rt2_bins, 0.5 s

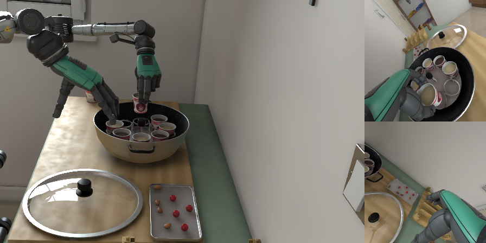R 466 -384 322, 0 0 -100, 100 0 0, 96, tips 15 -12 123, 21 106 124, 4 106 125, -13 107 122, -28 104 102. L 599 120 164, -1 0 -100, -17 99 1, 47, tips 16 -15 124, 24 -76 125, 7 -76 125, -10 -41 61, -22 -40 55. Base. Camera 557 -1308 744, 12 90 -42, 99 -9 9

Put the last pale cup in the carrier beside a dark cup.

0 128 128 128 128 128 128 0 128 128 128 128 128 128 128 128 128 128 128 128 128 128 128 130 127 122 129 127 127 172 128 128 128 128 128 128 128 128 128 128 128 128 128 128 128 128 128 128
